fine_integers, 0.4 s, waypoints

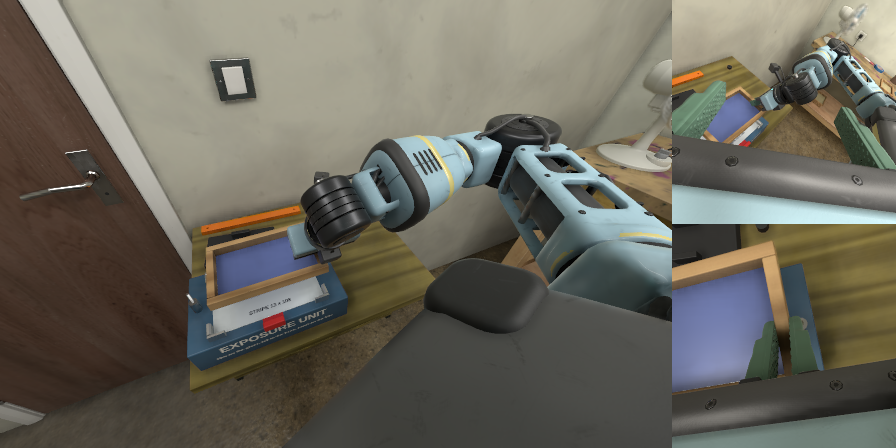R 463 -247 158, 50 -18 -85, -31 -95 1, 13. L 414 52 485, 13 -95 -29, -96 -20 21, 110. Base. Head -40 42. Camera 173 -53 532, 57 -48 -67, -64 -76 0
46341,-24666,15807,28909,-4580,8288,1268,41444,5163,48469,16426,-11338,10020,11000,0,0,0,-7003,7293

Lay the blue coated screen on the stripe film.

46395,-23506,11823,28994,-4499,8385,4,41411,5103,48539,16418,-11342,10027,11000,0,-2,0,-7003,7293
